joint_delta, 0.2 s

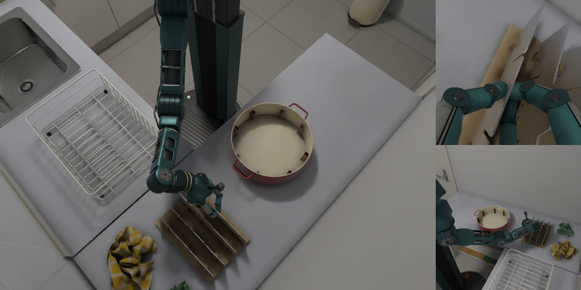R joints -34 57 49 57 -106 44, 502 481 77, 10 66 -75, 99 -15 0, 0, tips 0 -9 152, 5 3 150, -6 3 150. Torso joints 588. Base. Camera 647 614 1115, -31 -24 -92, -60 80 -1

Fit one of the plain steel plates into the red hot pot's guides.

R500501507502496506529t500527482i472484475m528484475
